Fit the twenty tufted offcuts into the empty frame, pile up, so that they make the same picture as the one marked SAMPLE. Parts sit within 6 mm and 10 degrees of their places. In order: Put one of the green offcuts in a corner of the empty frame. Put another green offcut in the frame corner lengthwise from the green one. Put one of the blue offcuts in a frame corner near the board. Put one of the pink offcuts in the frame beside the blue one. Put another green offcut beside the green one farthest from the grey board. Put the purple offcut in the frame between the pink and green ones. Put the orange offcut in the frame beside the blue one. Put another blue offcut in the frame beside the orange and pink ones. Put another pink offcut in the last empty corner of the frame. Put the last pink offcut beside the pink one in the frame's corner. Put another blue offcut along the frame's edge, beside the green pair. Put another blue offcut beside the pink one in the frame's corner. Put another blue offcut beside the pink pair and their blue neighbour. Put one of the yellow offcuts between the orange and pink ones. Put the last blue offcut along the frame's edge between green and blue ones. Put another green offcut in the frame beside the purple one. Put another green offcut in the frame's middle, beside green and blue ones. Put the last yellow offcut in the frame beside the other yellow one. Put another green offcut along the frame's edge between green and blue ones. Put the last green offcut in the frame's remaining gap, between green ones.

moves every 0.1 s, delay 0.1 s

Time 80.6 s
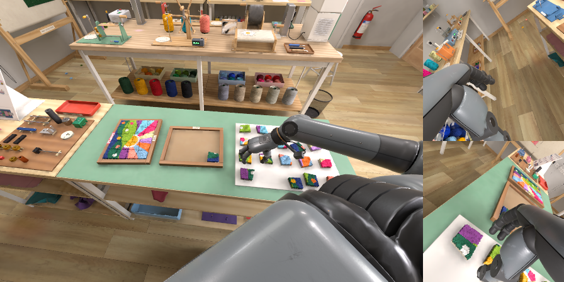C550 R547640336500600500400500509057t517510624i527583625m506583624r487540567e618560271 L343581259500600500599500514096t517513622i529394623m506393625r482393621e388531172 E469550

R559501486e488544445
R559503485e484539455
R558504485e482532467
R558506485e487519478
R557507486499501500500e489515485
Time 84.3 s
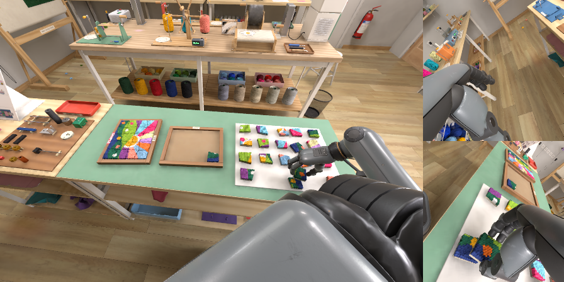C550 R586641324500600499405501530042t517518623i526576625m506577624r487540558e603589234 L343581259500600500599500514096t517513622i529394623m506393625r482393621e388530172 E469550

R447500524501517500500e491518510
R450499535500518501500r500501499e492522524
R450499543500518501500e495520537
R443500544501517500500
R435501540501517500500
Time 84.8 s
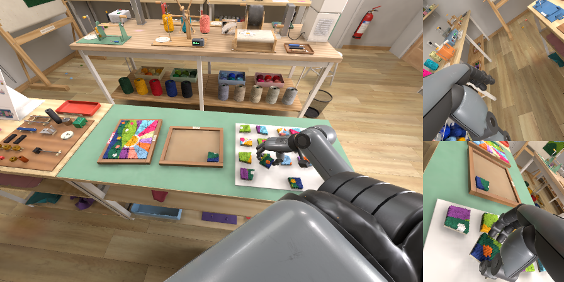C550 R556641340500600499420501560042t517518623i526576625m506577624r487542557e599599244 L343581259500600500599500514096t517513622i529394623m506393625r482393621e388530172 E469550

R426500530500518500500
R420500520500518500500e455534538
R419500507501518500500e448532527
R423501495501517500500e447526517
R432501485501517500500
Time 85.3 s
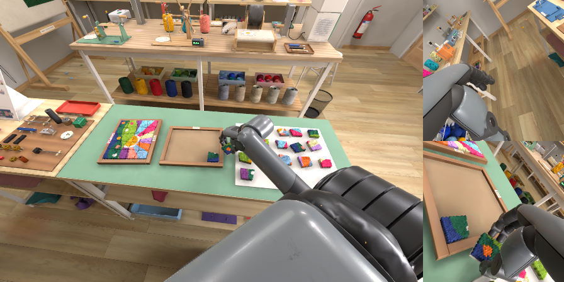C550 R515641354500600499444501583042t517518623i526576625m506577624r487542557e580616265 L343581259500600500599500514096t517513622i529394623m506393625r482393621e388530172 E469550

R442501479501518500500
R449501481500518500500
R451500487500517500500e468504517
R448500499500517500500e470498537
R444501509500517500500e465493550
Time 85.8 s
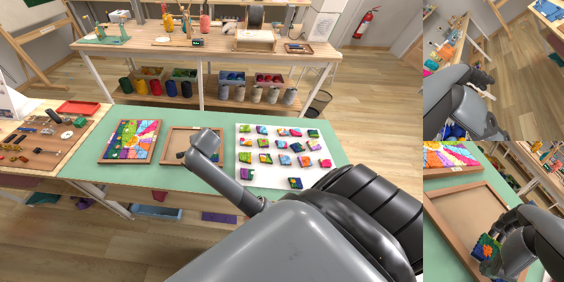C550 R482641346500600499474501597042t517518623i526576625m506577624r487542557e555623270 L343581259500600500599500514096t517513622i529394623m506393625r482393621e388530173 E469550

R448502511500515500500e463489546
R456503510500513500500e467487537
R468504507500509501500e476488528
R480504504500506501500e486490520
R491503502500503501500e494494510
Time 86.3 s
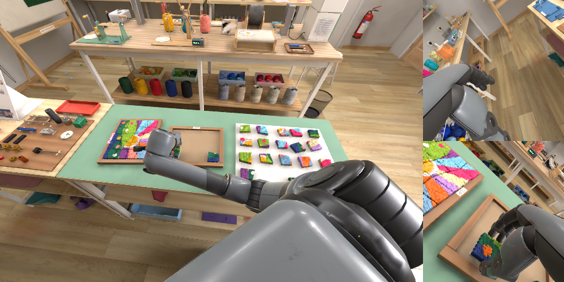C550 R457643350501600500500500600042t517518623i526576625m506577624r487542557e538617292 L343581259500600500599500514096t517513622i529394623m506393625r482393621e388530172 E469550

hold
hold
hold
R500502501
R499506502499499500500
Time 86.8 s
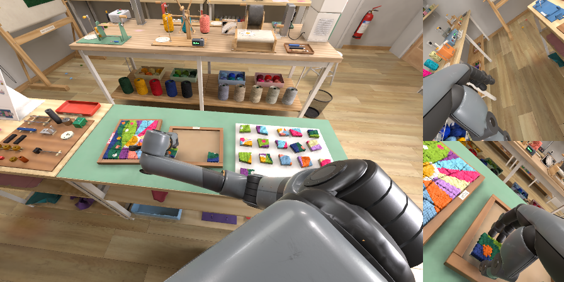C550 R454644350500600500503500600042t517518623i526576625m506577624r487542557e536616294 L343581259500600500599500514096t517513622i529394623m506393625r482393621e388530172 E469550

R500509502
R500510500
R498508498
R496504497
R497502497
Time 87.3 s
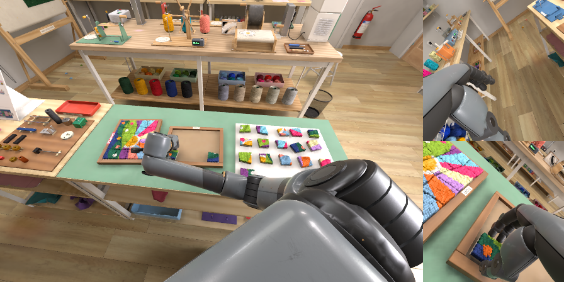C550 R454648351500600499502501600042t517518623i526576625m506577624r487542557e536616294 L343581259500600500599500514096t517513622i529394623m506393625r482393621e388530172 E469550

R500502499
hold
hold
hold
Rt500505500i500497500m500497500
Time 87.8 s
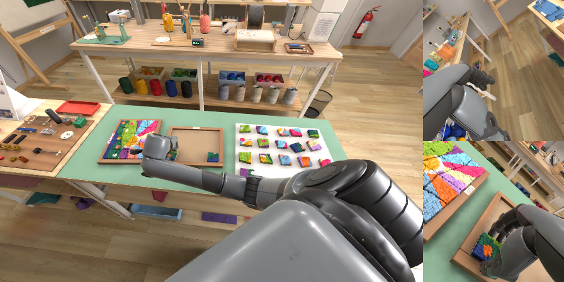C550 R453649350500600499502501600042t516518623i526576625m506577624r487542557e536616294 L343581259500600500599500514096t517513622i529394623m506393625r482393621e388530172 E469550

Rt499500500i500499500m500499500
Rt500499500i500501500m500501500
Rt500499500i500502500m500502500
Rt501498500i500503500m500502500
Rt500497500i500503500m500503500
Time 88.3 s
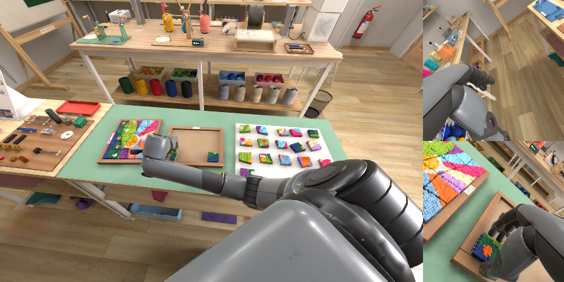C550 R453649350500600499502501600046t516516624i526578625m506579625r487542557e536616294 L343581259500600500599500514096t517513622i529394623m506393625r482393621e388530172 E469550

Rt500491500i501508500m500508500r500499504
Rt500491500r500499505
Rr500500506
Rt501497500i500502500r500499506
hold
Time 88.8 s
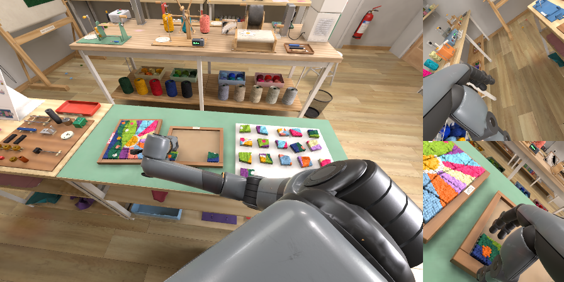C550 R453649350500600499502501600063t516507624i527586625m506587625r487541562e536616294 L343581259500600500599500514096t517513622i529394623m506393625r482393621e388530172 E469550

Rr500499503
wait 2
R500499500
R500498500
R500496500
R500492499
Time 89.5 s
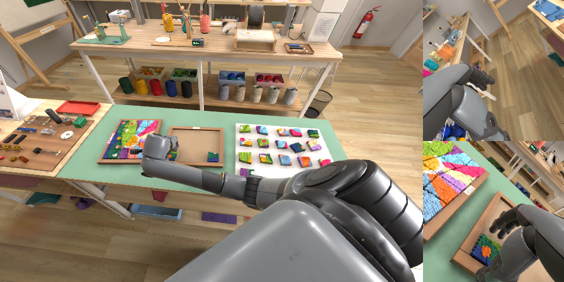C550 R453649350500600499502501600064t517506624i527587625m506587625r487540566e536616294 L343581259500600500599500514096t517513622i529394623m506393625r482393621e388530172 E469550

R504488499500501500500
R511487499500504500500
R522487499500508500500
R534487499500511500500
R544490499500515500500e521506491
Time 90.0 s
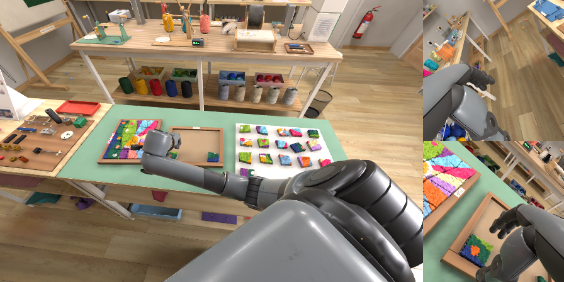C550 R458642350500600499508501600064t517506624i527587625m506587625r487540566e538617293 L343581259500600500599500514096t517513622i529394623m506393625r482393621e388530172 E469550

R553495498500518500500e526506487
R558499498500520499500e527506483
R560501498500521499500e526505481
R560501497500521499500e525504480
R560500498500521499500e524503480
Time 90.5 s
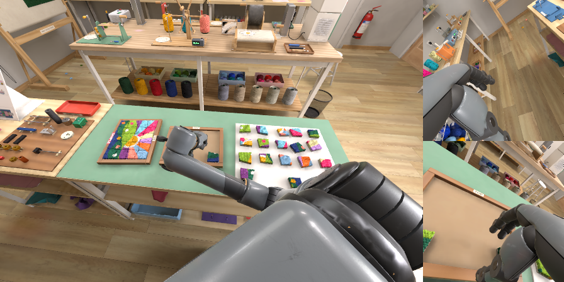C550 R487640349499600499541501591064t517506624i527587625m506587625r487540566e551620284 L343581259500600500599500514096t517513622i529394623m506393625r482393621e388530172 E469550

R560501498500521499500e522501480
R560501498500521499500e520500480
R559500498499521499500e518499481
R559500498499521499500e516499482
R559501500500521499500e511500481
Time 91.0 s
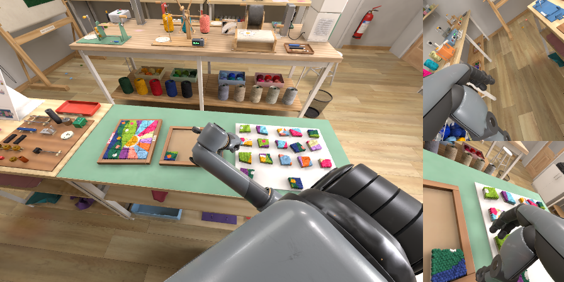C550 R520640348499600499573501568064t517506624i527587625m506587625r487540566e563621273 L343581259500600500599500514096t517513622i529394623m506393625r482393621e388530172 E469550

R558501502500520499500e503502482
R558501502500520499500e500501484
R560503499500521499500e503500486
R561505496500521500500e507499488
R560506494500521500500e508498490
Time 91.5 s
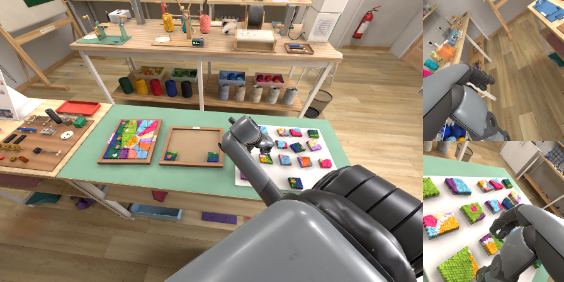C550 R552640348499600499594501534064t517506624i527587625m506587625r487540566e567621264 L343581259500600500599500514096t517513622i529394623m506393625r482393621e388530172 E469550

R556506495500519499500
R548506497500517499500
R537506498500513499500
R525505499500509499500
R515504500500505499500
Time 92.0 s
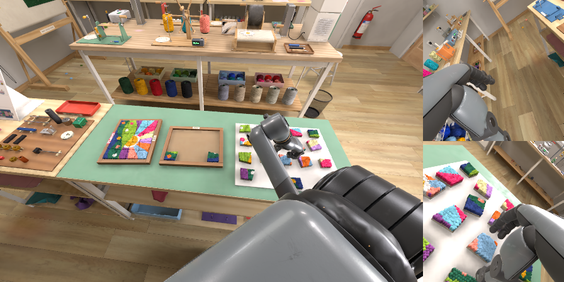C550 R580643345499600499600501502064t517506624i527587625m506587625r487540566e569620261 L343581259500600500599500514096t517513622i529394623m506393625r482393621e388530172 E469550

R506502500
hold
hold
hold
hold
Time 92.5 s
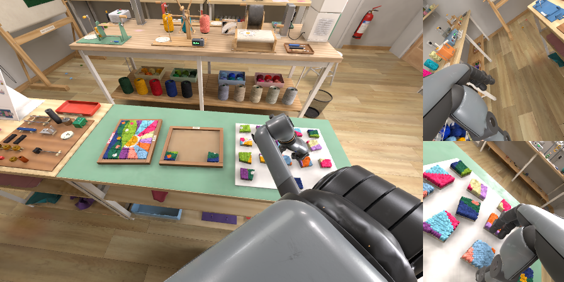C550 R584644345500600499600500497064t517506624i527587625m506587625r487540566e570620261 L343581259500600500599500514096t517513622i529394623m506393625r482393621e388530172 E469550

R499507502500501500500m500499500
R498513503501502500500t500505500i500499500m500497500
R498514502t500502500m500498500
R499511500t500502500
R500506500t500505500i500497500m500497500r500500499
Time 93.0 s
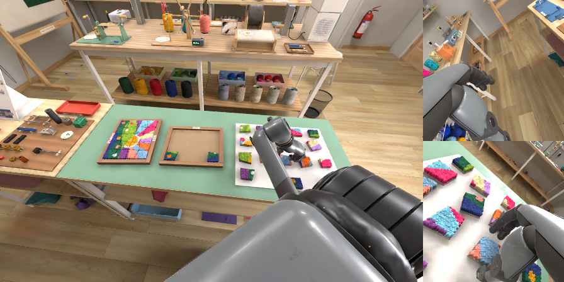C550 R584649346500600500600500495060t517509624i527586625m506585625r487540566e568621260 L343581259500600500599500514096t517513622i529394623m506393625r482393621e388530172 E469550

R501502500t500501500i500501500m500499500r500500501
Rt500505500i500498500m500497500r500500499
Rt500498500i500499500m500501500r500500501
Rt500502500m500497500
Rt500506500i499494500m500492500
Rt500511500i499489500m500488500
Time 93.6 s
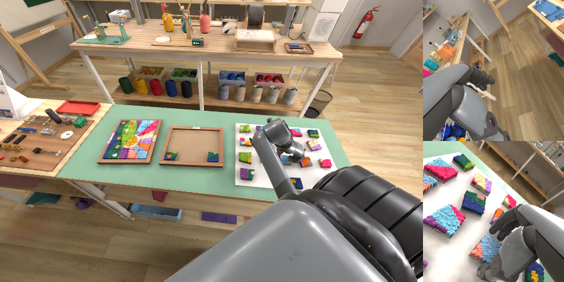C550 R584651346500600500600500495056t517511624i527584625m506583625r487540566e568621260 L343581259500600500599500514096t517513622i529394623m506393625r482393621e388530172 E469550

Rt500511500i499489500m500489500
Rt500499500i500500499m500499500
Rt500503499i500502499m500498498r500500499
Rt500508499i500500499m500497498r500500497
Rt500511498i500497500m500495498
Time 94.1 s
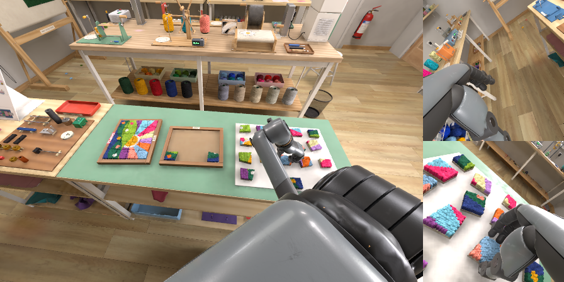C550 R584650346500600500600500495044t517515624i526577624m506576625r487540567e568621260 L343581259500600500599500514096t517513622i529394623m506393625r482393621e388530172 E469550

R500499500t500509499r500500497
R500493500t500510499i500495500m500492499r500500497e504499502
R499487500r500500497e505498504
R496485501500496500500r500500497
R491486504500490500500t501511498r500500497
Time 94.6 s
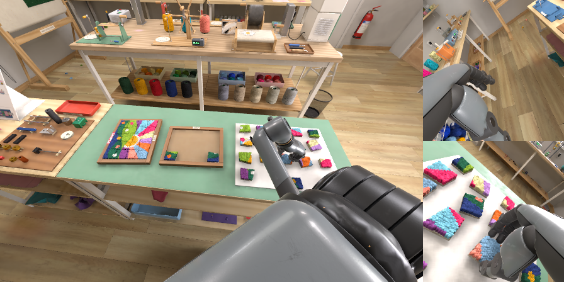C550 R584648346500600500600500495042t517517624i526576625m506575625r487540562e569620261 L343581259500600500599500514096t517513622i529394623m506393625r482393621e388530172 E469550

R485487507499483500500
R479489510500476500500r500501498
R473494514500469500500
R469498517500465500500e519492497
R468500520500464500500r500501499e520491501
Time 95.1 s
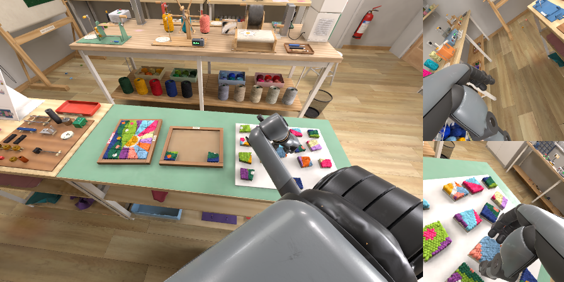C550 R574642351500600499594500533042t517517624i526576625m506575625r487541558e574618260 L343581259500600500599500514096t517513622i529394623m506393625r482393621e388530172 E469550

R468500521500463501500e519490504
R467500519500463501500e518490504
R467500516501463501500r500501499e518489505
R467499512501463501500
R467499510501463501500
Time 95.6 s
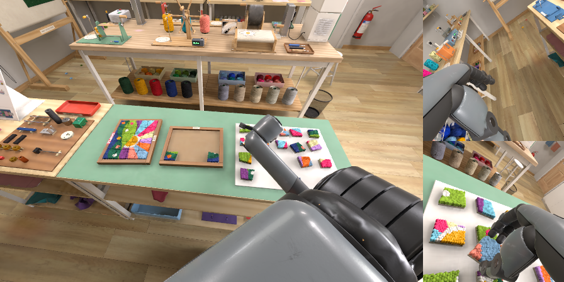C550 R556642361500600499550501586042t517517624i526576625m506575625r487542557e585613262 L343581259500600500599500514096t517513622i529394623m506393625r482393621e388530172 E469550

R467500511500463501500
R468500514500463500500
R468499517501463501500
R467499517500463501500
R468499516500463501500
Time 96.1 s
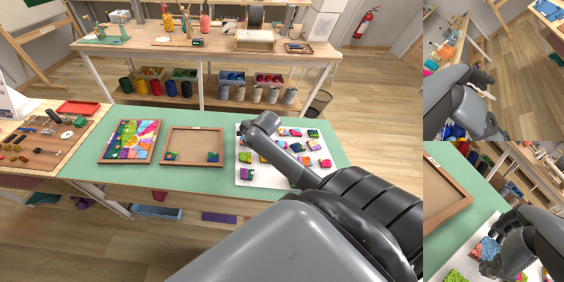C550 R537642368501600499481501598042t517517624i526576625m506575625r486543557e593606271 L343581259500600500599500514096t517513622i529394623m506393625r482393621e388530172 E469550

R468499517500463501500
R468499517500463501500
R468498517500463501500
R468498517500463501500
R468499517500464501500
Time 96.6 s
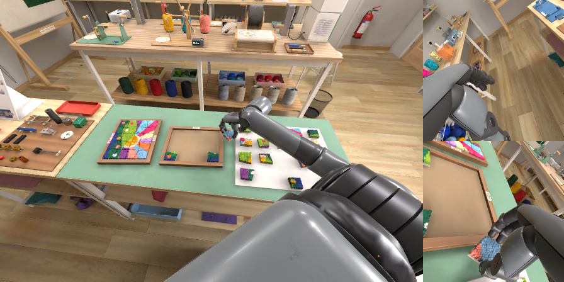C550 R519642377501600499422501562042t517517624i526576625m506575625r486543557e594595293 L343581259500600500599500514096t517513622i529394623m506393625r482393621e388530172 E469550

R471500515500468501500
R476502513500473501500
R483503509500480501500
R489503505501487500500
R494502502501494500500
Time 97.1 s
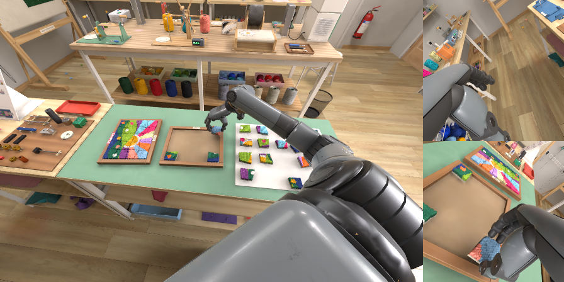C550 R505643384500600499401500511042t517517624i526576625m506575625r486543557e580591312 L343581259500600500599500514096t517513622i529394623m506393625r482393621e388530172 E469550

hold
hold
R501503501500497500500
R501507501499495500500
R500511500
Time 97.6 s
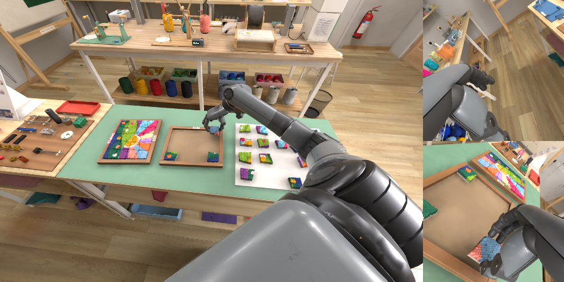C550 R504644385500600500400500503042t517517624i526576625m506575625r486543557e577591314 L343581259500600500599500514096t517513622i529394623m506393625r482393621e388530172 E469550

R500513501500499500500
R503510502
R504504503
R503502502
R500501501
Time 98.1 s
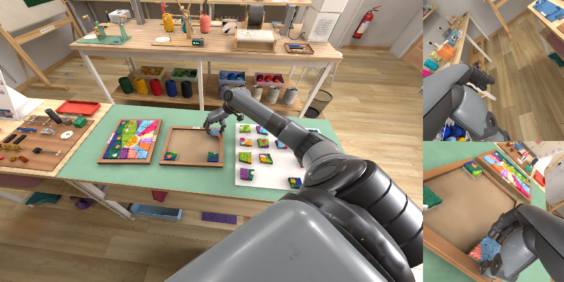C550 R505649385500600499400500500042t517517624i526576625m506575625r486543557e575592314 L343581259500600500599500514096t517513622i529394623m506393625r482393621e388530172 E469550

R500501501
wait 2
Rt500505500i500498500m500496499
Rt499500500i500499500m500499500
Rt500499500i500501500m500501500
Rt500499500i500502500m500502500
Rt500498500i500503500m500503500
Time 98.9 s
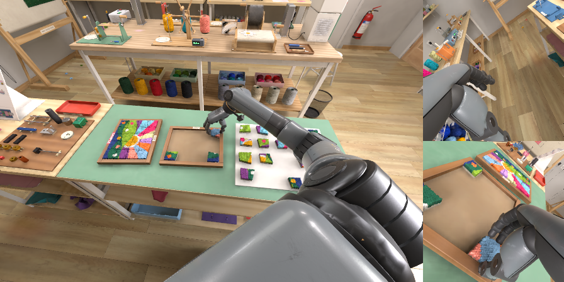C550 R505649386500600499400500500044t517515624i526577625m506576625r486543557e575592315 L343581259500600500599500514096t517513622i529394623m506393625r482393621e388530173 E469550

Rt500497500i500503500m500503500
Rt500492500i501508500m500509500r500499504
Rr500498506
Rt499495500m500505499r500498507
Rr500499505
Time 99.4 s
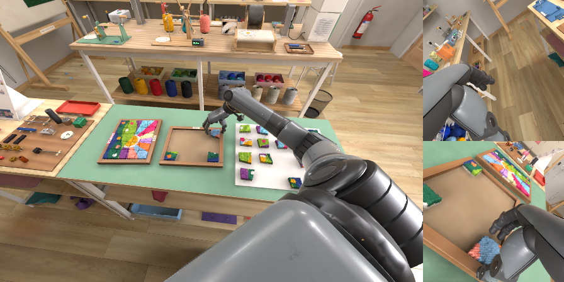C550 R505650386500600499400500500060t517508624i527585625m506585625r487541561e575592315 L343581259500600500599500514096t517513622i529394623m506393625r482393621e388530172 E469550

Rr500500504
hold
R500499500t500501500r500500502
hold
R500496500
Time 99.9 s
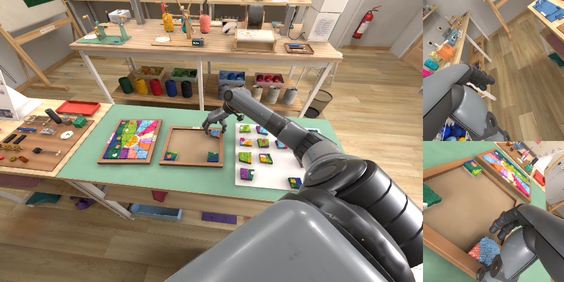C550 R505649386500600499400500500061t517507624i527586625m506585624r487540566e574592314 L343581259500600500599500514096t517513622i529394623m506393625r482393621e388530172 E469550

R500492500
R504488498
R511487494
R520487488500501500500
R531487482
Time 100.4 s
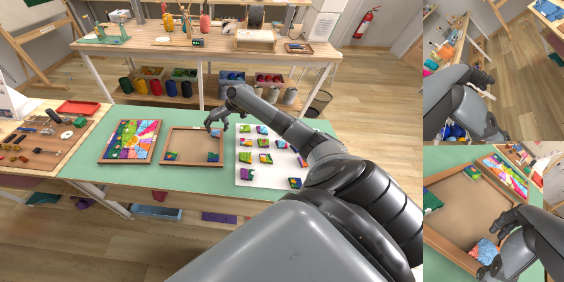C550 R508644384500600499400500500061t517508624i527586625m506585624r487540567e578591314 L343581259500600500599500514096t517513622i529394623m506393625r482393621e388530172 E469550

R541489477500502500500
R549493473500503500500
R553497470
R554500470499502500500
R554501470499503500500
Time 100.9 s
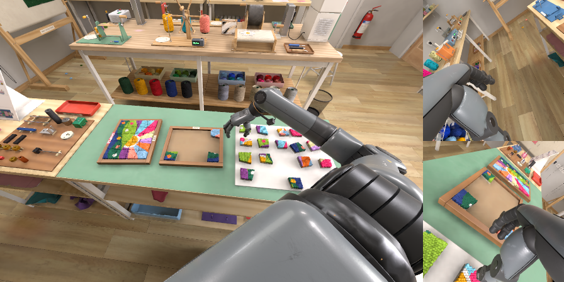C550 R533640370500600500400500504061t517508624i527586625m506585624r487540567e598586298 L343581259500600500599500514096t517513622i529394623m506393625r482393621e388530172 E469550

R555501470
R555501470499502500500
R555501470499503500500
R555501470
R555501469499502499500
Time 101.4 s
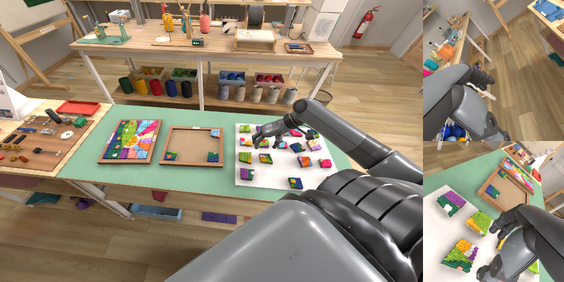C550 R563640354500600500400500510061t517508624i527586625m506585624r487540567e611580274 L343581259500600500599500514096t517513622i529394623m506393625r482393621e388530172 E469550

R555501470499503499500
R556502470500503500500
R556503470500503500500
R555504470499503500500e501492473
R555505470499502500500e499495477
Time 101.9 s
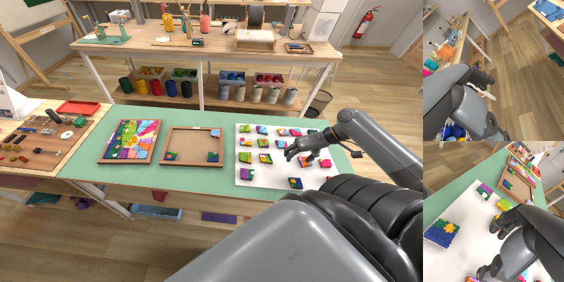C550 R594640337500600500401500515061t517508624i527586625m506585624r487540567e614578252 L343581259500600500599500514096t517513622i529394623m506393625r482393621e388530172 E469550

R556506470499502499500e493508480
R551506472499503499500
R544507475
R535507481500501500500
R524506487500501500500
